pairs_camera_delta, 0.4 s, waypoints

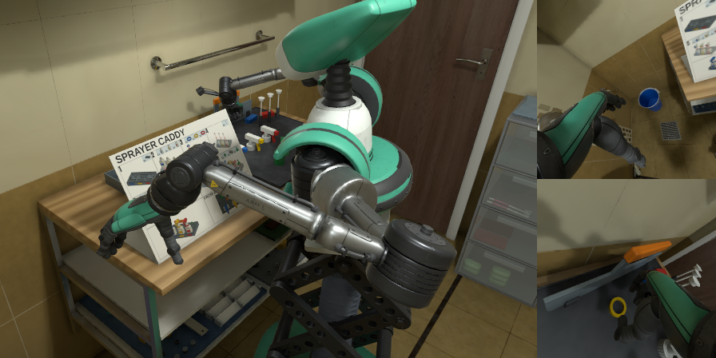R -160 -215 1795, -3 86 51, 14 -50 85, 31, tips 16 15 107, 16 79 108, 6 44 74, -10 40 66, -21 39 59. L -212 125 771, -4 86 51, 96 17 -22, 96, tips 15 12 123, 21 -106 124, 4 -106 125, -12 -107 122, -28 -104 102. Base. Camera 797, 4 -85 -52

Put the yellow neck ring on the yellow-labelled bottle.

R: position x=+0 y=+5 z=+9 rotation rx=+0.3 ry=+0.2 rz=+0.4 grip=+1 thumb thumb_x=+0 thumb_y=-1 thumb_z=+1 index index_x=+0 index_y=+0 index_z=+0 middle middle_x=+0 middle_y=+0 middle_z=+0 ring ring_x=+0 ring_y=+0 ring_z=+0 little little_x=+0 little_y=+0 little_z=+0 | L: position x=+0 y=+0 z=+0 rotation rx=+0.2 ry=-0.3 rz=+0.1 | base forward=+1 left=+0 turn_left=+0.0
